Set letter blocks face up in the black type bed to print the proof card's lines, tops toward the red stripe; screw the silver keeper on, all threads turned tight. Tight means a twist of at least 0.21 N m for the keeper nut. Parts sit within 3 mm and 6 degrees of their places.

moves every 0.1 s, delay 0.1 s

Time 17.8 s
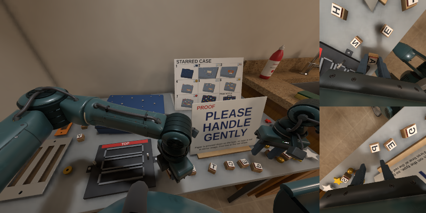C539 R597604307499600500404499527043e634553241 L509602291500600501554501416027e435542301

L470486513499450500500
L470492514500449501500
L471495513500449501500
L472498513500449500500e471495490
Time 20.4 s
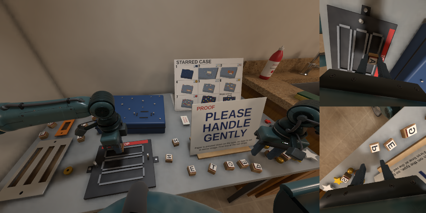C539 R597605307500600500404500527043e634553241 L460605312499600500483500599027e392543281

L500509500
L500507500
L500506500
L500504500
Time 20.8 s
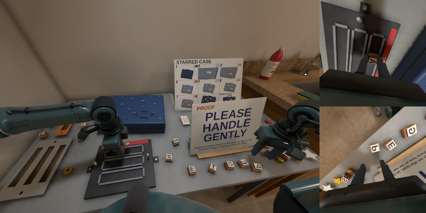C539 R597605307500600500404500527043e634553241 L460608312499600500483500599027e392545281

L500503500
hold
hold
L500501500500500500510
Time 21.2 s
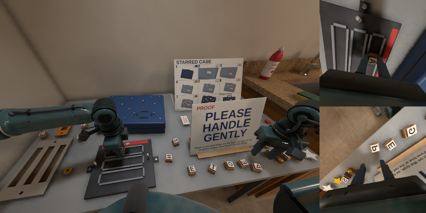C539 R597605307500600500404500527043e634553241 L460609312499600500483500599027e392545281

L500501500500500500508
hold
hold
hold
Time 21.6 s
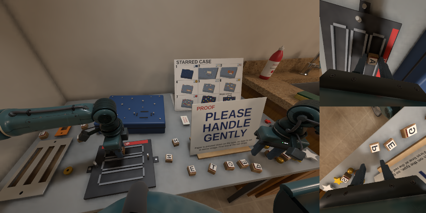C539 R597605307500600500404500527043e634553241 L460610312499600500483500599035e392545281

hold
R500490500 L500487500
R500480500 L500474500
R500476500 L500468500
R499477500 L500469500500500499500
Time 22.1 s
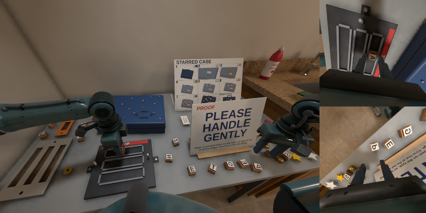C539 R597599307500600500404500527043e634553241 L460602312499600500483500599035e392543281

R499484500 L500476500
R500493500 L500486499e499491499
L500494500e501492500
Le500498500
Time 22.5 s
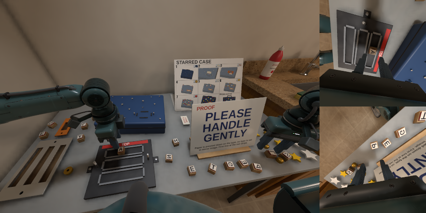C539 R597593307500600500404500527043e634552242 L460593312500600500483500599035e392538281

hold
hold
L500500500
R500500500
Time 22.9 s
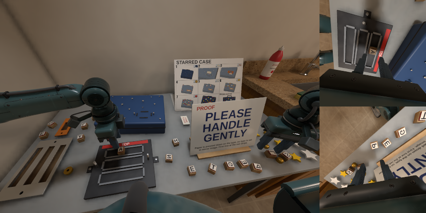C539 R597594307500600500404500527043e634552243 L460593312500600500483500599035e392537281

R500497500 L500498500
R500492500e500495501 L500492500e500492500
R500484500e500488501 L500484500e500485500
R500477500e500483502 L500477500e500480500
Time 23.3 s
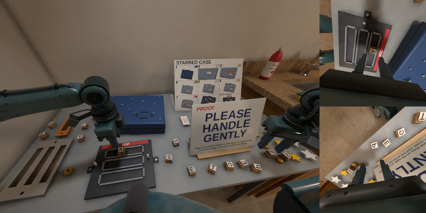C539 R597592307500600500404500527043e634552243 L460592312500600500483500599035e392536281

R500480500e500482501 L500480500e500482500
R500483500e500483500 L500483500e500483500
R500483500e500483500 L500484500e500483500
R500484500e500483500 L500484500e500483500
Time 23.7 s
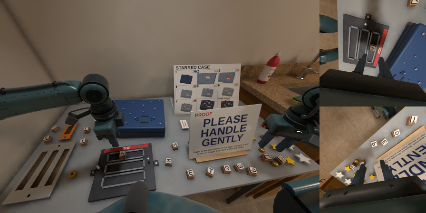C539 R597591307500600500404500527043e634552243 L460591312500600500483500599035e392536281

R500484500e500483500 L500484500e500483500
R500484500e500483500 L500484500e500483500
R500484500e500483500 L500484500e500484500
R500485500e500484500 L500484500e500485500
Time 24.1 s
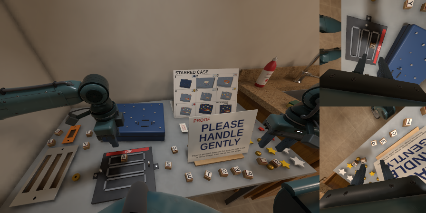C539 R597591307500600500404500527043e634553243 L460591312500600500483500599035e392537281

R500487500e500485499 L500487500e500486500
R500493500e500487498 L500493500e499489500
Re500493498
hold
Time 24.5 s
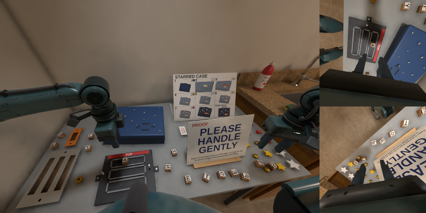C539 R597593307500600500404500527043e634553243 L460593312500600500483500599035e392537281

L500500500
hold
L499499501500500500507
L491499506500493500500
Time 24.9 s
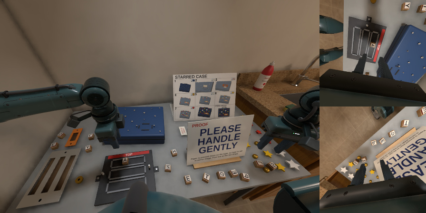C539 R597593307500600500404500527043e634552243 L460593312500600500483500599041e392537281

L480500513500484500500
L470500519500472500500
L463500523500462500500
L462500524500455500500
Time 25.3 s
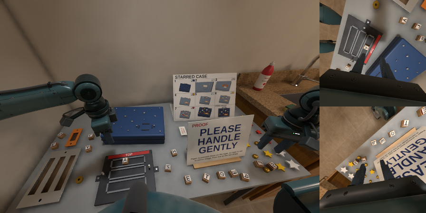C539 R597593307500600500404500527043e634552243 L450593318500600500453500588042e388537277

L464500523500452500500e490500489
Re500501500 L466500522500451500500e492498491
L467501521500450500500e495498494
Re500503501 L468503521500450500500e495501496
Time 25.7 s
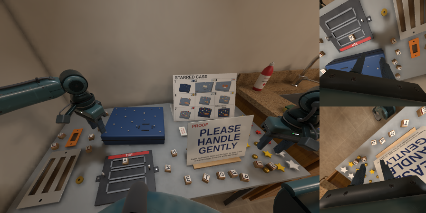C539 R597594307500600500404500527043e634552243 L434594328500600500406500535042e384538272

L469504520500450500500e497500496
L469507519500449500500
L470508520500449500500
L471514519500450500500
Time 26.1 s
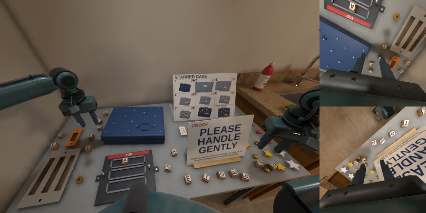C539 R597593307500600500404500527043e634553243 L418596337500600500413500451042e383539271

L472517518500450500500
L474523517500450500500e503507504
L477529515500451500500
L481534513500453500500
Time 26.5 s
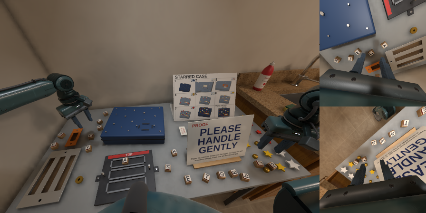C539 R597593307500600500404500527043e634553243 L407604343500600500461500408042e384541272

L485538510500456500500
L491537507500464500500
L496533504500473500500
L498526502501483500500
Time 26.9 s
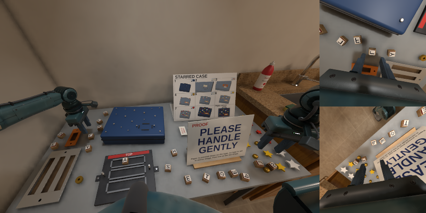C539 R597593307500600500404500527043e634553243 L402622347500600499525499403042e387550276

L499518500501492500500e502504502
L499509500e501500501
hold
L500501500500500500500
